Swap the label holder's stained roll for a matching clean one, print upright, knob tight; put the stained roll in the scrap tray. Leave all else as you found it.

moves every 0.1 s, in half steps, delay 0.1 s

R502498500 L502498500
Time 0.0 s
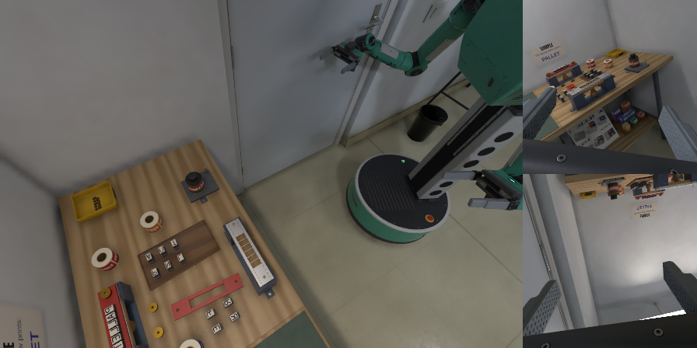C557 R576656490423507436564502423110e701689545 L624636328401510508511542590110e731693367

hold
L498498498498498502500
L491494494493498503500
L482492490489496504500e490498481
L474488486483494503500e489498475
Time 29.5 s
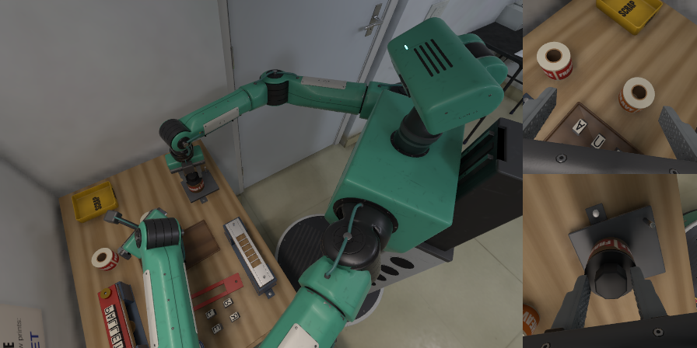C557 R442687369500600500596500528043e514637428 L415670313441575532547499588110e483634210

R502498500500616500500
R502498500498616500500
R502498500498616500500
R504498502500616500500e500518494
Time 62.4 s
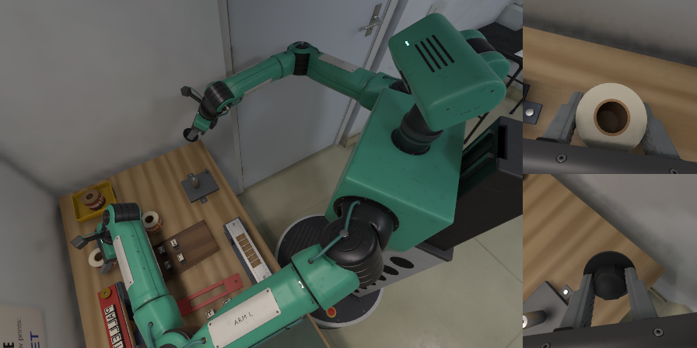C557 R438674408443582505513503599032e539635467 L379697299446575463443500582057e462654242

L516406518500512500500e492464496
L527420533500522500500
L537450545500530500500
L543480553500536500500
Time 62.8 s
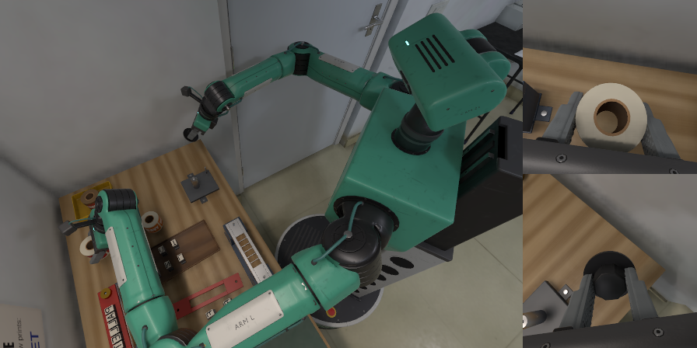C557 R438673408443582505513503599032e539635467 L382680303442575469453500588057e461647240

L545496557500540500500
L545498557500540500500
L547496557500540500500
L547496559500540500500
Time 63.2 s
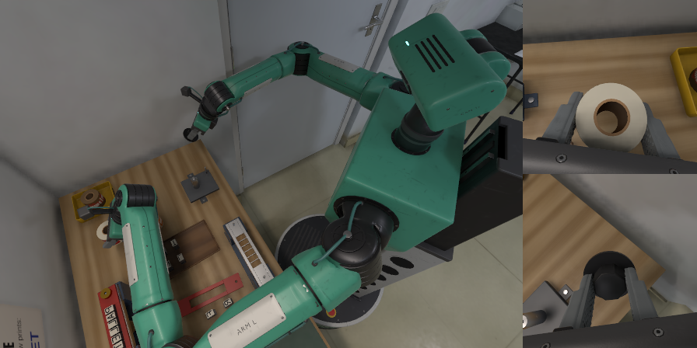C557 R438674408443582505513503599032e539635467 L391679315436575486479500598057e463647237

L547498559500540500500
L547498557500538500500
L549498557500538500500
L549496557500540500500
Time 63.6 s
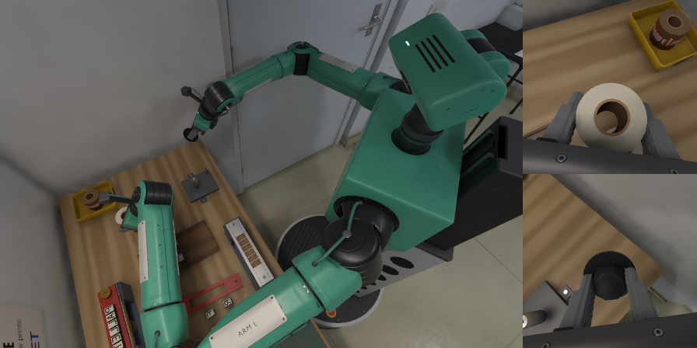C557 R438674408443582505513503599032e539635467 L400679327435575504508501600057e464647236

L549496557500540500500e500498498
L549496557500540498500e498496500
L551498557500540498500e496498506
L551498557500538500500
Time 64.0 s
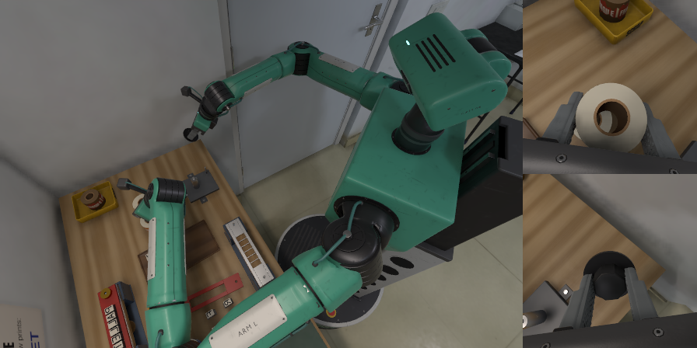C557 R438674408443582505513503599032e539635467 L411679340440576525540501592057e464647236

L551498555502538500500
L551498555502540500500
L553496555500540500500
L553496557500538500500
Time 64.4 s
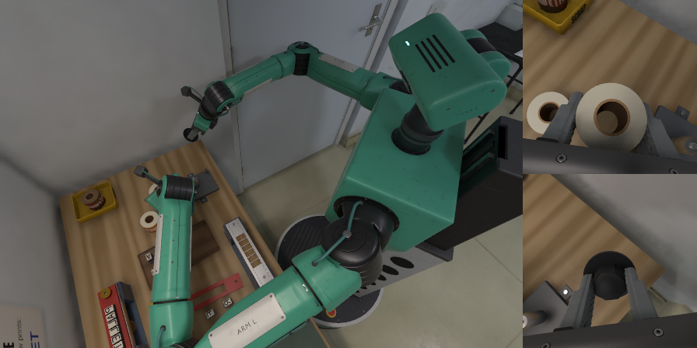C557 R438673408443582505513503599032e539635467 L420679350448576540561500579057e463648237

L557498561500538500500
L559502561500536500500e485504532
L559504561500526500500
L555506557500516500500
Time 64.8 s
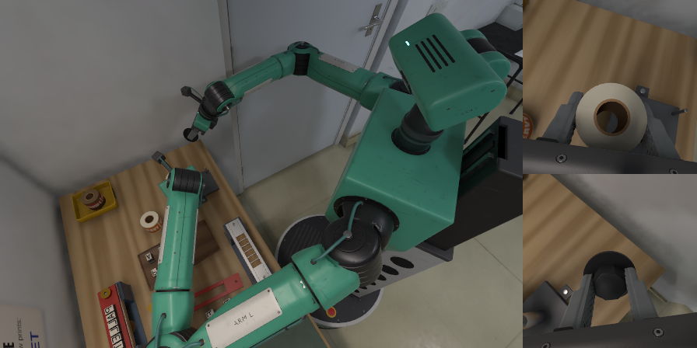C557 R438673408443582505513503599032e539635467 L431680363460576551579500561057e461649242

L547508549500508500500
L535506537
L520502518
L508498506
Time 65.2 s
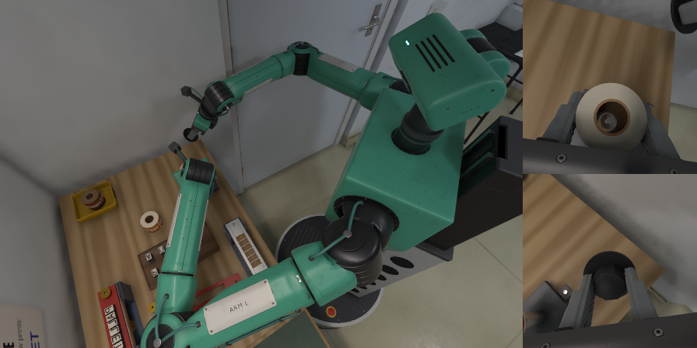C557 R438674408443582505513503599032e539635467 L439682372463576553582500557057e458652250

hold
hold
L502508502
L500520504
L500528502
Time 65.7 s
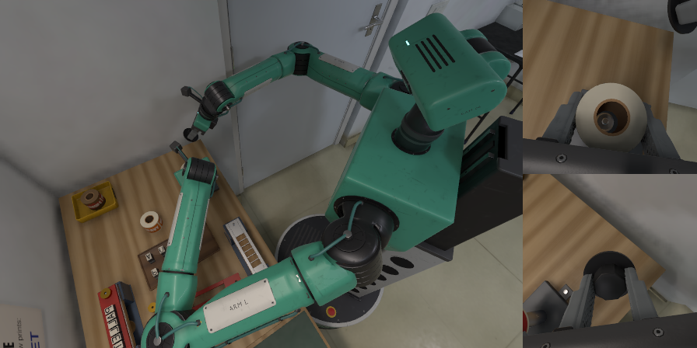C557 R438673408443582505513503599032e539635467 L439682372463576553582500557057e458653251

L500530502
L502534500
L504538500
L504542500e506516498
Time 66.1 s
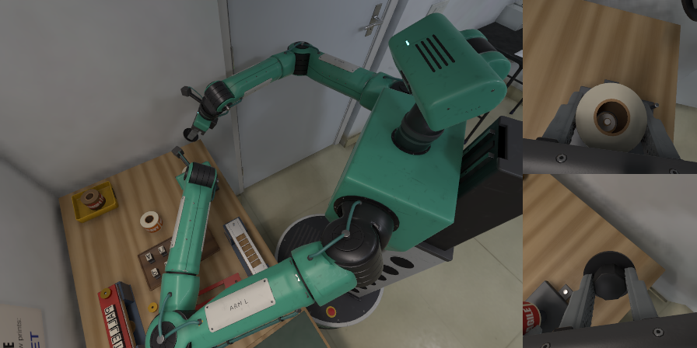C557 R438673408443582505513503599032e539635467 L439689373463576553582500557057e459656251

L502544500e506516500
L502536500e504512500
L502526500
L504512500
